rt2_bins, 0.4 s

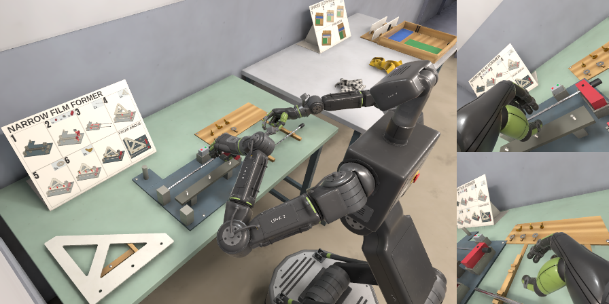R 522 -111 71, -1 82 -57, 100 1 0, 31, tips 15 24 124, 23 69 125, 6 69 126, -10 40 66, -21 39 60. L 478 230 156, 31 2 -95, -95 -8 -31, 18, tips 15 -30 124, 21 -63 125, 4 -63 125, -12 -64 121, -27 -66 109. Base. Camera -131 895 980, 49 -56 -67, -72 -69 5

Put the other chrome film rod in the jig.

0 114 75 129 128 128 128 174 128 128 128 128 128 128 128 128 128 128 128 128 128 128 128 123 51 125 116 128 121 208 128 128 128 128 128 128 128 128 128 128 128 128 128 128 128 128 128 128
